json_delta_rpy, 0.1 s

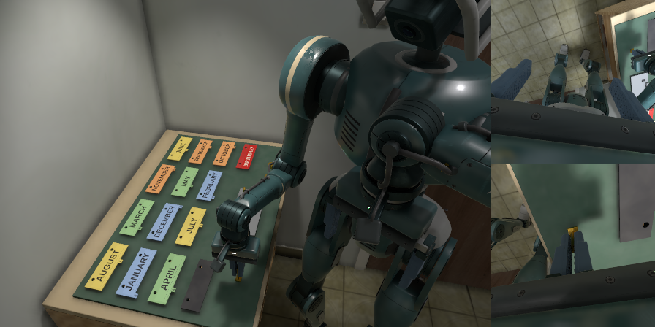R 323 -197 66, -1 1 -100, 52 -85 -1, 6. L 339 98 438, 0 0 -100, 0 -100 0, 110. Base. Camera 678 199 862, -54 -55 -64, -70 71 -2

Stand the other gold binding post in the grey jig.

{"right": {"position": {"x": -12.6, "y": -14.0, "z": 5.3}, "grip": 0.00}}
